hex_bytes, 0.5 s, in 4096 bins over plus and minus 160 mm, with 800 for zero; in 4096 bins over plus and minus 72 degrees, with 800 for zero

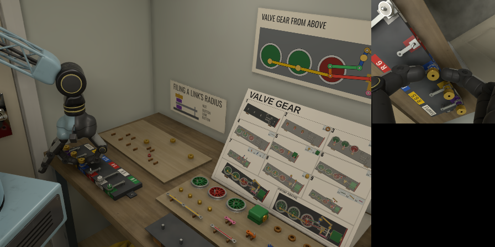R -320 577 895, -1 100 0, -99 -1 -13, 24, tips 0 -25 157, 30 113 166, 0 23 159, -30 113 166. Base. Camera 612, 1 44 90, 100 -1 0

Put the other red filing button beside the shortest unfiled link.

7655CF645805808835D6C80080080080084C7C38008008008008577B6800800800
